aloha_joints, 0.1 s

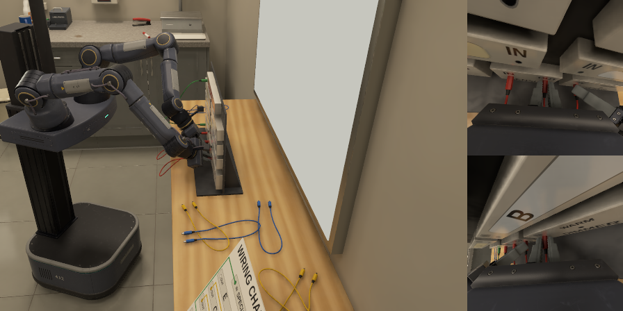R joints -10 80 -25 59 -98 -50 113, 675 -1 56, 31 74 -60, 31 -67 -67, 11. L joints 8 73 32 86 60 -52 -60, 640 73 62, 62 10 -78, 40 -90 20, 11. Torso joints 582. Base. Camera 1157 -1396 950, -22 83 -51, 96 28 4
[0.134, 1.281, 0.555, 1.499, 1.048, -0.914, -1.039, 0.10, -0.170, 1.398, -0.432, 1.032, -1.708, -0.870, 1.976, 0.10, 0.582, 0.000, 0.000, 0.000]

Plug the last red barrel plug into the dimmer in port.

[0.133, 1.281, 0.556, 1.504, 1.048, -0.916, -1.036, 0.00, -0.170, 1.396, -0.436, 1.033, -1.716, -0.879, 1.982, 0.00, 0.582, 0.000, 0.000, 0.000]
